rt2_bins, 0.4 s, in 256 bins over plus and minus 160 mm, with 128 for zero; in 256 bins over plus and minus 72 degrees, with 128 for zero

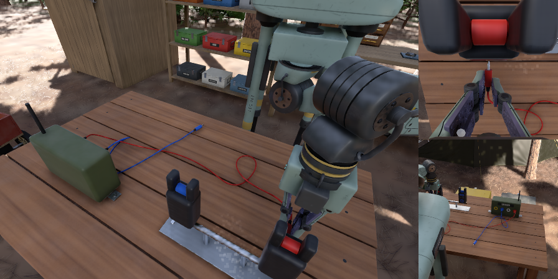R 681 41 92, 4 -1 -100, -14 -99 0, 10. Base. Camera 915 -39 434, -73 -26 -63, -36 93 4

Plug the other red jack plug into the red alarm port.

0 132 127 128 128 128 128 255 128 128 128
